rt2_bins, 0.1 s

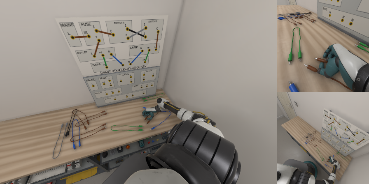R 332 -420 -3, -8 53 -84, 99 15 0, 11, tips 18 29 106, 18 66 108, 7 43 74, -10 40 66, -21 39 59. Base. Head -43 43. Camera 50 -63 750, 53 -50 -68, -68 -73 0

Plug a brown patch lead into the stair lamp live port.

0 128 128 127 128 128 128 245 128 128 128 128 128 128 128 128 128 128 128 128 128 128 128 128 128 128 128 128
